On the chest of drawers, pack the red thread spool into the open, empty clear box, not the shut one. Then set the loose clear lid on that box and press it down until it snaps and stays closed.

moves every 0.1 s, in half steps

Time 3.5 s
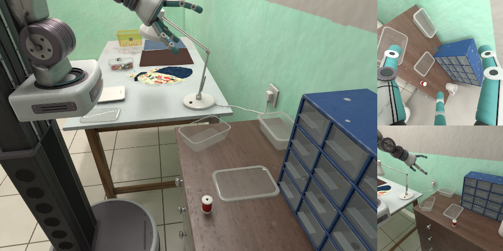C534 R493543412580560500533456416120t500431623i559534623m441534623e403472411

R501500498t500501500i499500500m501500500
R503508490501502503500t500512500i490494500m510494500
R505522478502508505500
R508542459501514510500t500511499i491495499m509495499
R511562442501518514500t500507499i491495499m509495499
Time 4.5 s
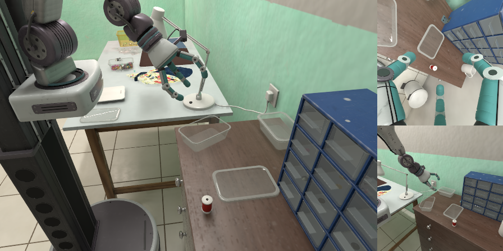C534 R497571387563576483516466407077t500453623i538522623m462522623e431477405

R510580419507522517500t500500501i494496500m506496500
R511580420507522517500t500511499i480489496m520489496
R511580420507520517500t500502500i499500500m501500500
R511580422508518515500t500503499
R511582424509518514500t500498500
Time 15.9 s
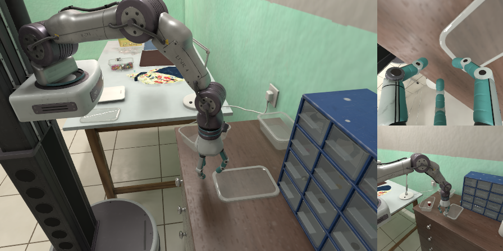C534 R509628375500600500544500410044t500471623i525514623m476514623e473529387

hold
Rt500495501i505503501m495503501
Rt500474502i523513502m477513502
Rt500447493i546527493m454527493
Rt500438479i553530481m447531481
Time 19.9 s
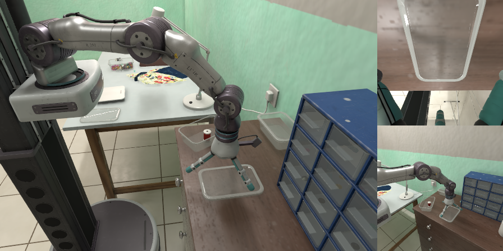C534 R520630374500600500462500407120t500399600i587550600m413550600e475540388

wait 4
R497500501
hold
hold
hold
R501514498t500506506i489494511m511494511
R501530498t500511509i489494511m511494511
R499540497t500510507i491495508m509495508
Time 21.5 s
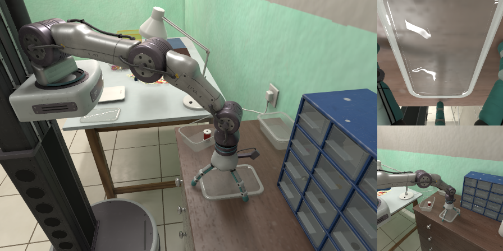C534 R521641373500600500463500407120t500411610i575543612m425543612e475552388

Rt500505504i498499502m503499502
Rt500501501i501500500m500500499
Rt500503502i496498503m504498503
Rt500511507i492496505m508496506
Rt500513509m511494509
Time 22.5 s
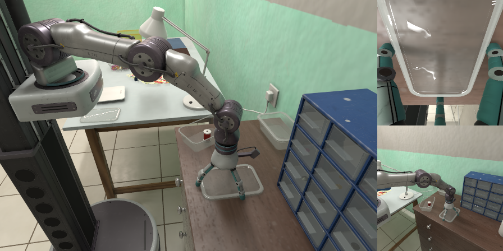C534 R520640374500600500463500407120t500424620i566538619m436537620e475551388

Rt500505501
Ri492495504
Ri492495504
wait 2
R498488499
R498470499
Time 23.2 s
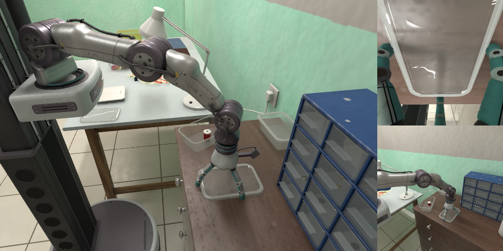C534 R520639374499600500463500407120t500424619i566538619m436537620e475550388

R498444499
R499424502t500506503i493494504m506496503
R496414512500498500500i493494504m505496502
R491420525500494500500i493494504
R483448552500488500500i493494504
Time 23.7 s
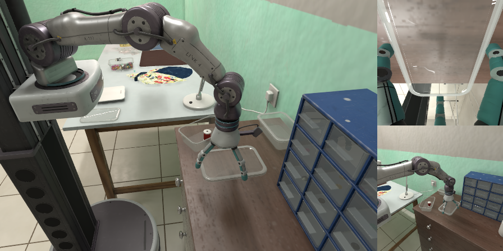C534 R520620376500600500464500407120t500425619i566538619m437537620e474531390

R475478575500482500500t501506503i493494504
R472496585500478500500t501506503i493493504m505496503
R473500588502478501500t501506503i493493504m505496503
R473500588501476503500i493493504m505496503
R471502587500476500500i493493504m505496503
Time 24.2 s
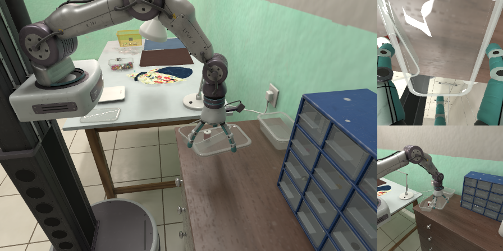C534 R513618398500600500483500401120t500425619i566538619m436537620e474519403

R471502587500476500500t501506502i493493504m505497502
R471502587500474500500t501506502i493493504m504497502
R474506582500474500500t501507502i493493504m504497502
R477512572500478500500t501507503i493493504m504497502
R485518549500486500500t501506503i493493504m504497502
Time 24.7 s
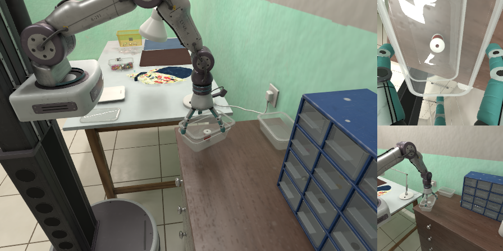C534 R506620420500600500506500400120t500425619i566538619m436537620e473516417

R493522521500492500500t501506503i493492504m504497502
R495516504t501506503i493492504m504497502
Rt501507502i493492504m504497502
Rt501507502i493492504m504497502
R499498497t501506502i493492504m504497502
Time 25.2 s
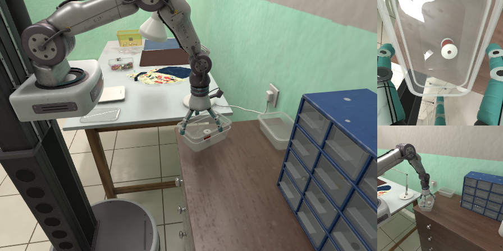C534 R505623424500600500510500400120t500425619i566538619m436537620e473518419

R499500497t501506503i494492504m504497502
R500508496t501506503i494492504m504497502
R500514496t501507503i493492504m504497502
R500516496t501507503i493492504m504497502
R499514497t501507503i493492504m504497502
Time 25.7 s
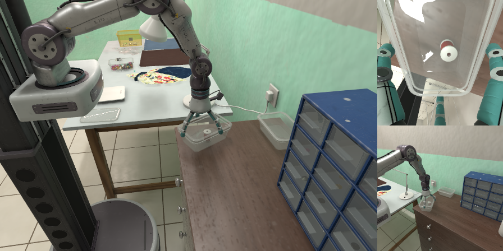C534 R505626423500600500509500400120t500425619i566538619m436537620e474521419

R498510499t501506502i493492504m504497502
R498508499500500500500t501506502i493492504m504497502
R499508497t501506502i493492504m504497502
R499506497t501506503i493492504m504497502
R499506497t501506503i493492504m504497502
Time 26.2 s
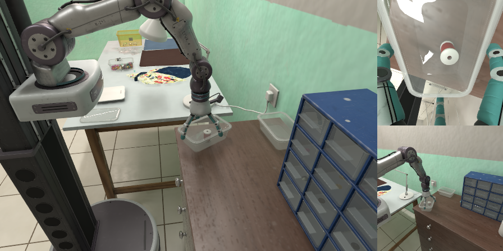C534 R505628423500600500509500400120t500425619i566538619m436537620e475522419

Rt501507503i493492504m504497502
Rt501507503i493492504m504497502
Rt501507503i493492504m504497503
Rt501509504i491490505m507495504
R498510499t501515505i483485507m516489506
R498514499t501521506i476480508m524485507
R498514499t501521506i475479508m524485507
R499516497t501521506i475479508m522486506
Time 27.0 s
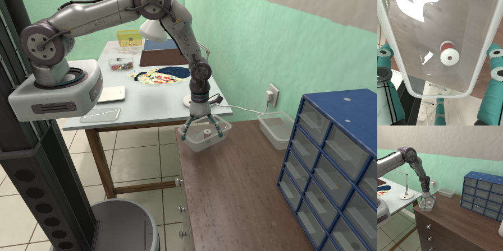C534 R505628423501600500509500400120t500426619i565538619m438536621e475523419

Rt501521506i474479508m521486506
R500516500t501521506i474478508m521487506
R500518500t500518506i472484508m527484507
hold
R501518498
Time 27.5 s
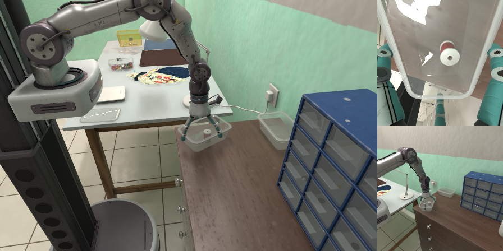C534 R505629423501600500509500400120t500425619i566538619m439535621e475524419

R502520501
hold
hold
hold
R502506501
R502496501
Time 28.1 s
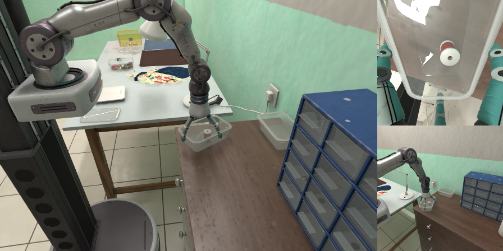C534 R505629423501600500509500400120t500425619i566538619m440535622e475524419

R502490501
R499488497
R497490496
Rt500519506m523487505
hold
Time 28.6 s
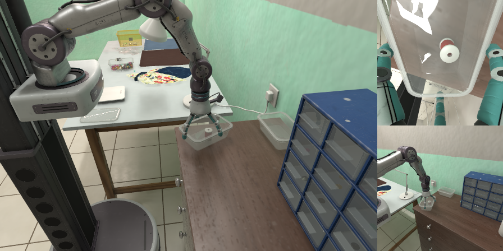C534 R505627423500600500509500400120t500425619i565537619m442533623e475522419

hold
R498506499
R498512499
Rt500520506i473483508m522487505
Ri473483508m521487505
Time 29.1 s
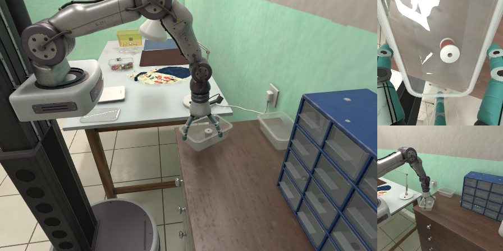C534 R505629423500600500509500400120t500425619i565538619m442533623e475523419

R499502497i473483508m521487505
Ri473482508m521487505
Rt500515505i480487507m516490504
Rt500505502i494496503m505497502
Rt500499499i501501499m499501500
R496498498t500497498i503502498m498501500
Rt500496497i504502497m497502499
R499496497t500486489i515509488m482510486
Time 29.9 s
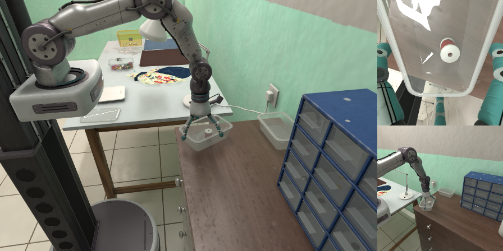C534 R505628423500600500509500400120t500421616i569540616m438536622e475523419

R499494497t500489492i514508490m484509488
R499478497t500493495i507504495
R496458498i498499501m495503496
R492432498501500494500t500501501m499501499
R486414497501500485500
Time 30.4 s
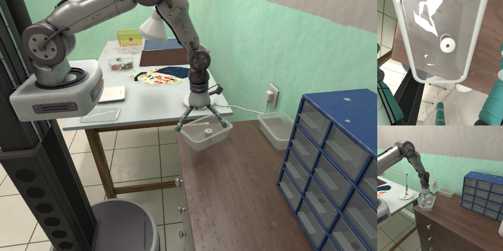C534 R505617423504600500509500400120t500412610i577544611m424544611e472515419

R480418496503500474500
R473432495505500466500
R472448494503500465500
R475458496504500468500
R481470497503500477500
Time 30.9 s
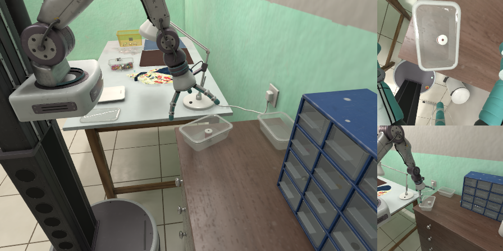C534 R499602422532595504510501400120t500412610i576544611m424544611e459496417

R486482497501500485500
R493492496502500492500
hold
R499500497500500500500
hold
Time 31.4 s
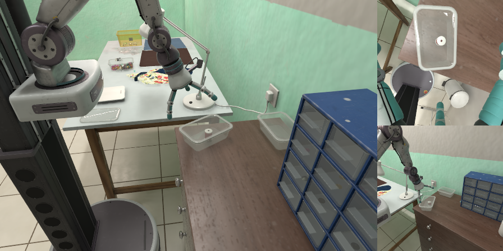C534 R498600422537593504510501400120t500412610i576544611m424544611e457494417

hold
hold
hold
hold
hold
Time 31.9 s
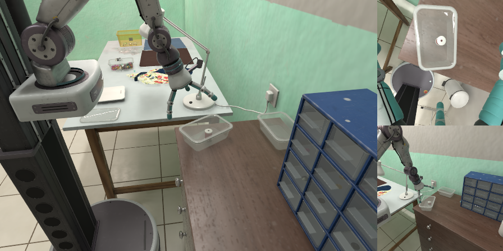C534 R498600422537593504510501400120t500412610i576544611m424544611e457494417

done
